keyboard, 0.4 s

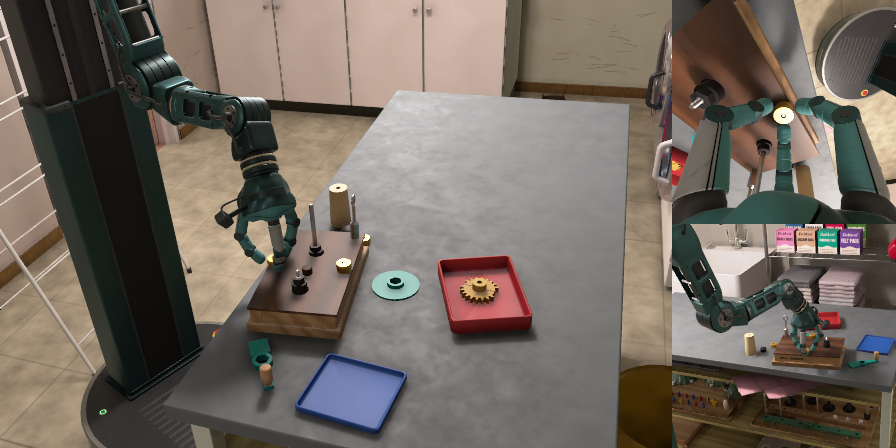R -156 678 1014, 0 100 0, -33 0 94, 32, tips 0 -24 152, 21 12 152, -21 12 152. Base. Camera 747, -4 52 85, 100 7 0

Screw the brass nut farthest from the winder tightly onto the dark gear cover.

> e11 x23 thumb 0 4 1 index -3 -1 0 middle 2 -2 0
